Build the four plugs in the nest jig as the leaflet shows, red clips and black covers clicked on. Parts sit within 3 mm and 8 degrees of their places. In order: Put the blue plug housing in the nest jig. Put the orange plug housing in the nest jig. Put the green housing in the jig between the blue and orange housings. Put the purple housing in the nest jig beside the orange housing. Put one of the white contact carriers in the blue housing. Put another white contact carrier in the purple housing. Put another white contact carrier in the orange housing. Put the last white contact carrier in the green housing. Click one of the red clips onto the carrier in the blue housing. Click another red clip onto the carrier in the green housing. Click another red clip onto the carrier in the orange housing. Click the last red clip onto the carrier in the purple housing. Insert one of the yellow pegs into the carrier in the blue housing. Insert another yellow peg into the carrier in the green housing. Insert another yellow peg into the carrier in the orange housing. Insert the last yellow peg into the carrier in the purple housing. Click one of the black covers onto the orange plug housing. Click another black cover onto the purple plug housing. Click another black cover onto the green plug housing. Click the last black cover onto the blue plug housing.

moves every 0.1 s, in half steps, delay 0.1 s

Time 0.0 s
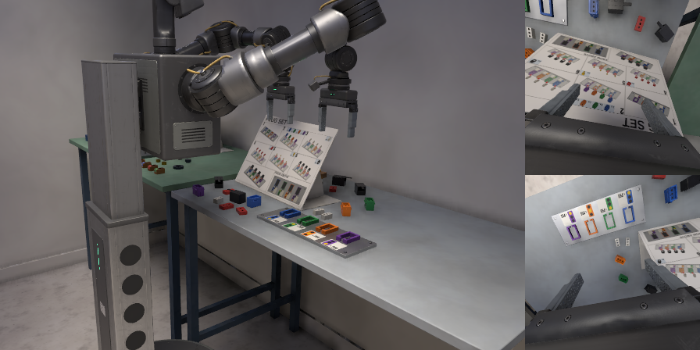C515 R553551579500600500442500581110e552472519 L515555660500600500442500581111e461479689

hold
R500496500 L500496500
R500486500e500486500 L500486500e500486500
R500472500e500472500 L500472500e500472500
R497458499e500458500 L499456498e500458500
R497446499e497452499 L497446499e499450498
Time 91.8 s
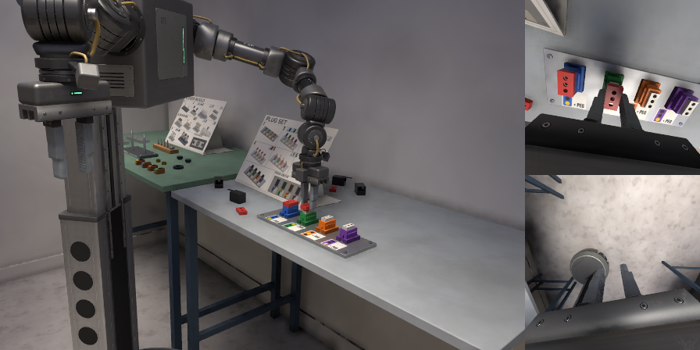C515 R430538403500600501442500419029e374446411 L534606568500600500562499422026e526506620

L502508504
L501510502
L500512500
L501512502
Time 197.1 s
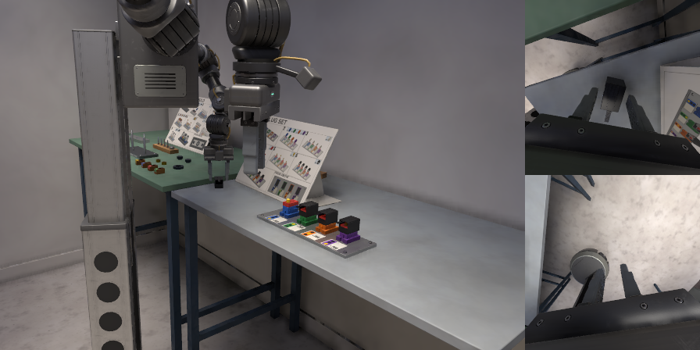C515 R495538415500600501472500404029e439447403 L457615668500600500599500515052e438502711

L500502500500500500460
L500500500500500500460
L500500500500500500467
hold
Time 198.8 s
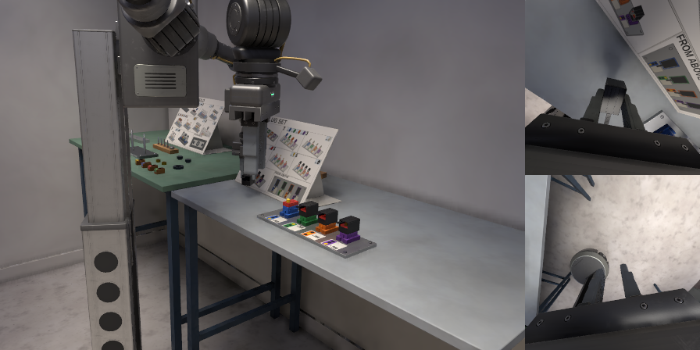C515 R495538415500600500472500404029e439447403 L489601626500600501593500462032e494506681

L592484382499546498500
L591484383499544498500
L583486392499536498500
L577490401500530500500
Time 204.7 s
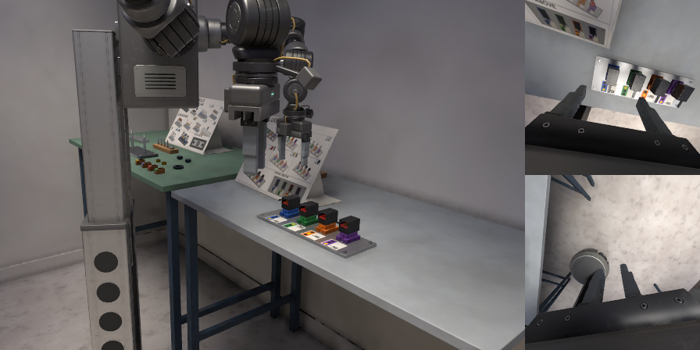C515 R495538415500600501472500404029e439447403 L522575584501600500563500422090e519478637

hold
hold
hold
hold
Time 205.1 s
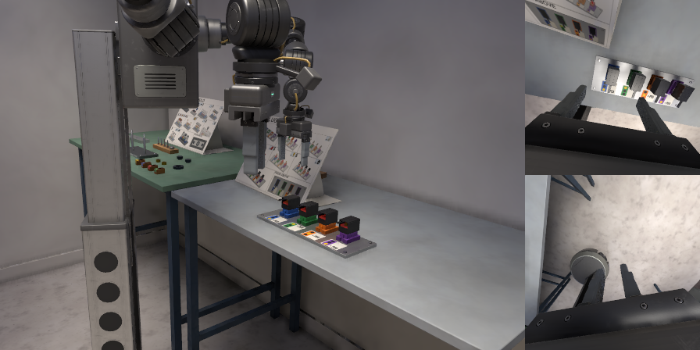C515 R495538414500600501472500404029e439447403 L522575584500600500563500422090e519478637

done
